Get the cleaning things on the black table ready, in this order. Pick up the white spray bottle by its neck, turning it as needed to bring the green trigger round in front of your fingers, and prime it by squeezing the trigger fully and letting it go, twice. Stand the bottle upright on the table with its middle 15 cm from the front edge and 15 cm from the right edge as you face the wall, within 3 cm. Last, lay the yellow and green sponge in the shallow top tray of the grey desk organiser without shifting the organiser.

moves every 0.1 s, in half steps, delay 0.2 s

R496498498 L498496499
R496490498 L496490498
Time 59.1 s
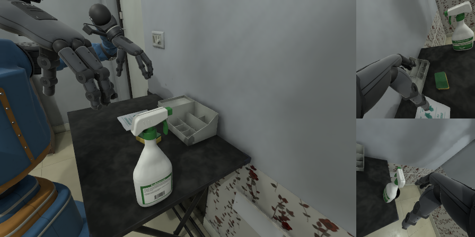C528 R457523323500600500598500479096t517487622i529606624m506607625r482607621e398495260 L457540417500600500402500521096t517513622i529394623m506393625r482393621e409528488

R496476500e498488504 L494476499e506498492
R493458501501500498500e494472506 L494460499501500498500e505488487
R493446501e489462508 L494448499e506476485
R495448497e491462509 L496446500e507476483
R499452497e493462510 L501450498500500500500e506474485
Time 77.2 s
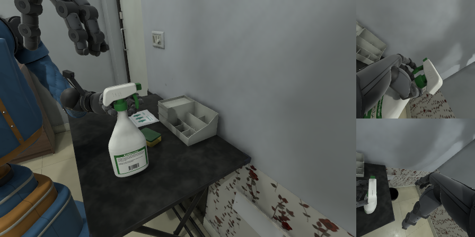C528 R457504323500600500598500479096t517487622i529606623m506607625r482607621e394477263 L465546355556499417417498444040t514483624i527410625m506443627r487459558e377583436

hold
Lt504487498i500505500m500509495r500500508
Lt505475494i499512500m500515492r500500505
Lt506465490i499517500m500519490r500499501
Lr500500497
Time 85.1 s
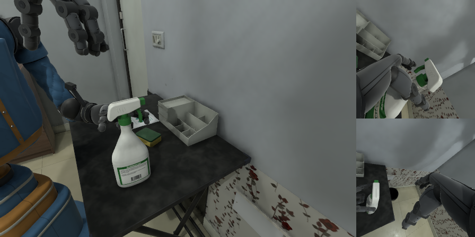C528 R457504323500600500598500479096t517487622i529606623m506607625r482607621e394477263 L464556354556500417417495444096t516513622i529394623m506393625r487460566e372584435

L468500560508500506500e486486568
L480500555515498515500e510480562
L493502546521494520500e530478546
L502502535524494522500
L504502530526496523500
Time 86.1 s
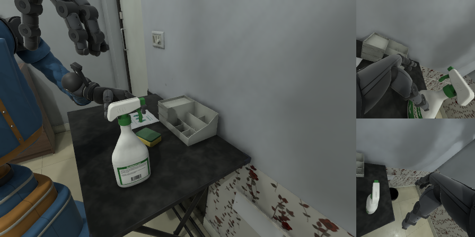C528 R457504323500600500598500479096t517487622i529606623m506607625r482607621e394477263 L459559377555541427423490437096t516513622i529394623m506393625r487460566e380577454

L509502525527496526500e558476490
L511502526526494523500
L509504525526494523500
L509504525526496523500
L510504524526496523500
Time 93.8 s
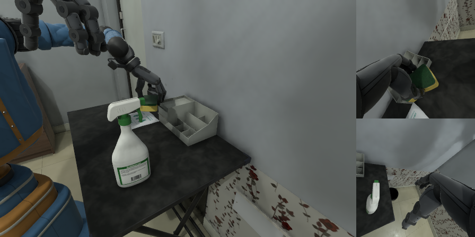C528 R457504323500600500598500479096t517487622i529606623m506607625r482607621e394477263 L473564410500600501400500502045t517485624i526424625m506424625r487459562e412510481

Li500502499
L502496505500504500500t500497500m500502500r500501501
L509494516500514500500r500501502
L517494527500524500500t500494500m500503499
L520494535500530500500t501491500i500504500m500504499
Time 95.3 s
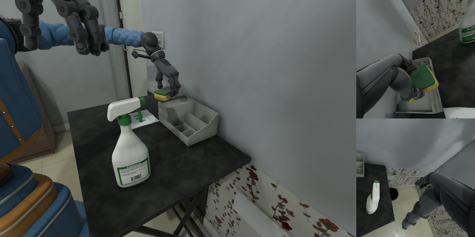C528 R457504323500600500598500479096t517487622i529606623m506607625r482607621e394477263 L489562433500600501422499563047t516486624i526423625m506423625r487459562e404508488

L525510538501534498500t500496499
L519528533501528498500t500493499i500503499m500503499
L512540525501518498500t500490499i500504499m500505499r500500498
L507546513t501488499i500505499m500506499r500500497
L503542504e512514486
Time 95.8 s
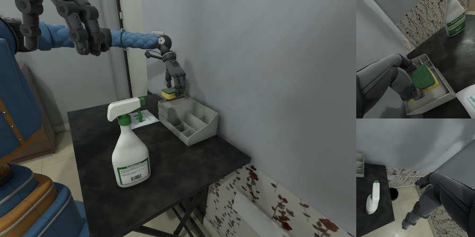C528 R457504323500600500598500479096t517487622i529606623m506607625r482607621e394477263 L496567444500600500443500582047t516487624i526423625m506423625r487459564e410512483

L498534499t501492499m500504499r500500497e510508490
L496518498t500494500i500503500m500503500
L496506498t500496500i500502500m500502500r500499499
Lt500497500r500499501
Lm500502499r500500502
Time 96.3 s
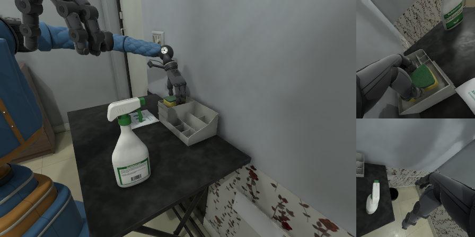C528 R457504323500600500598500479096t517487622i529606623m506607625r482607621e394477263 L497576445500600501445500583044t516484624i526424625m506424625r487459560e411515481

Lt501496500i500502500r500501503
Lt501496500
Lr500500502
L496494498
Lt500493499i500504499m500503499
Lt500490499i500505499m500504499r500500499
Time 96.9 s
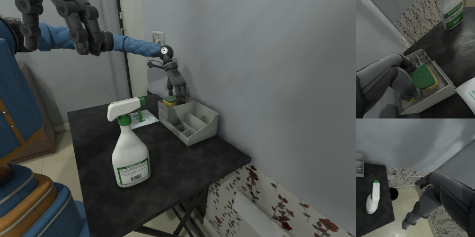C528 R457504323500600500598500479096t517487622i529606623m506607625r482607621e394477263 L497576445501600501444500583047t517487624i526423625m506423625r487459563e411515481

Lm500505499r500500497
Lm500504499
Lt501493499i500503500
Lt501497500i500499500m500499500r500500501
Lt500504500i501494500m500494500r500500504
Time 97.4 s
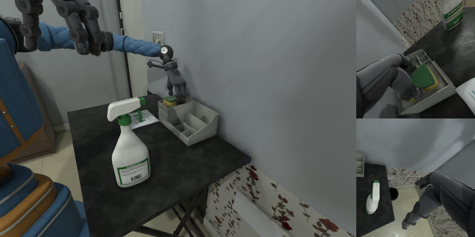C528 R457504323500600500598500479096t517487622i529606623m506607625r482607621e394477263 L496576445500600501444499583044t516485624i526424624m506424624r487459561e411515481

Lt500508500i501491500m500490500r500501505
Lt500507500i501492500m500492500r500501504
Li501494500m500494500r500500502
Li500498500m500498500
hold
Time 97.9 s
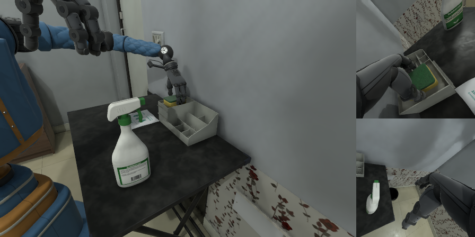C528 R457504323500600500598500479096t517487622i529606623m506607625r482607621e394477263 L496576445500600501444499583062t517493624i527415625m506414625r487460566e411515481

Li500501500m500501500
Lt500499500
Lt500495500i500503500m500502500r500500499
Lt500499500i500501500m500501500r500500501
Lt500501500
L498492499t500504500i500497500m500497500r500500501
L498472499t500509500i501492500m500492500
L496450498t500507500m500493500
L493438496
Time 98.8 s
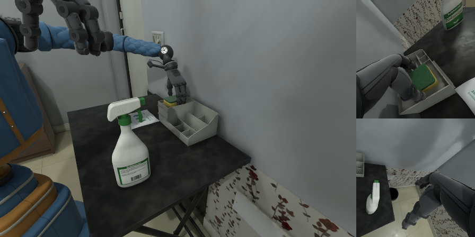C528 R457504323500600500598500479096t517487622i529606623m506607625r482607621e394477263 L497576445500600501444499583064t516494624i527413625m506413625r487460567e411515481

L486434497
L468430492
L450430487
L442436485
L444444486
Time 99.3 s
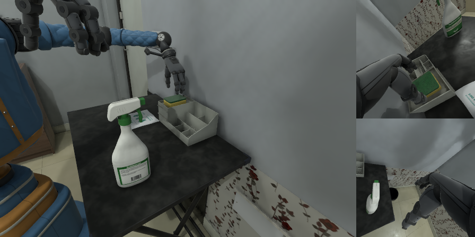C528 R457504323500600500598500479096t517487622i529606623m506607625r482607621e394477263 L493560444501600501444500583078t516501624i528406625m506406625r487460567e408510485

L457458488
L470472493
L484484496
L495492497
hold
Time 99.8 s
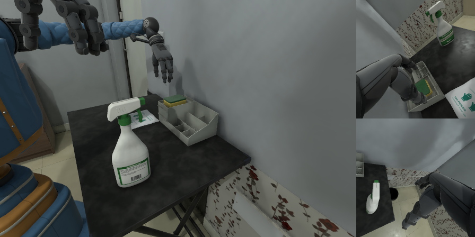C528 R457504323500600500598500479096t517487622i529606623m506607625r482607621e394477263 L481548442501600501444500583078t516501624i528406625m506406625r487460567e399506492

hold
hold
hold
hold
hold
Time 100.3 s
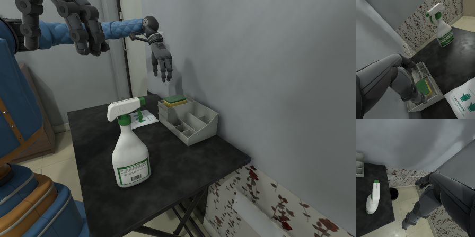C528 R457504323500600500598500479096t517487622i529606623m506607625r482607621e394477263 L481547441501600501444500583078t516501624i528406625m506406625r487460567e399506492

hold
hold
hold
hold
hold
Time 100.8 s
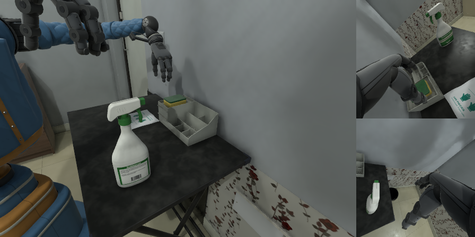C528 R457504323500600500598500479096t517487622i529606623m506607625r482607621e394477263 L481547441500600501444500583078t516501624i528406625m506406625r487460567e399506492

done
